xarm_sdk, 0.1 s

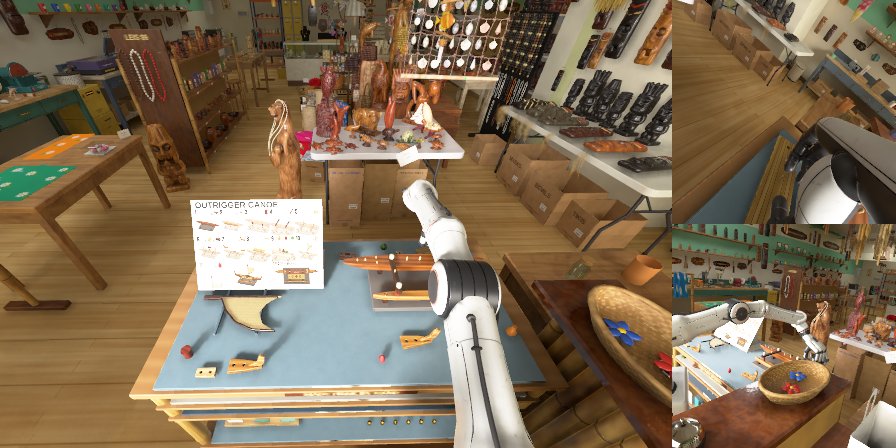R 874 130 49, 1 1 -100, 60 -80 0, 22, tips 24 35 155, 24 96 157, 8 62 105, -14 57 94, -30 56 85. Base. Camera 23 190 758, 72 30 -62, 38 -92 0
arm.set_servo_cartesian([873.8, 130.2, 48.8, 180.0, -0.5, 37.0])
arm.set_gripper_position(139)
arm.move_thumb(24.0, 35.2, 154.7)
arm.move_index(23.9, 95.6, 156.8)
arm.move_middle(8.3, 61.9, 105.1)
arm.move_ring(-13.9, 57.2, 93.5)
arm.move_little(-30.4, 55.5, 84.9)
base.move(0.0, 0.0, 0.0)

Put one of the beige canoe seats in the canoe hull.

arm.set_servo_cartesian([847.0, 179.0, 51.1, 180.1, 0.1, 32.7])
arm.set_gripper_position(124)
arm.move_thumb(24.0, 38.7, 154.2)
arm.move_index(23.9, 94.3, 155.7)
arm.move_middle(8.8, 62.1, 104.6)
arm.move_ring(-14.0, 58.0, 93.0)
arm.move_little(-29.5, 55.6, 84.2)
base.move(0.0, -0.1, 0.0)
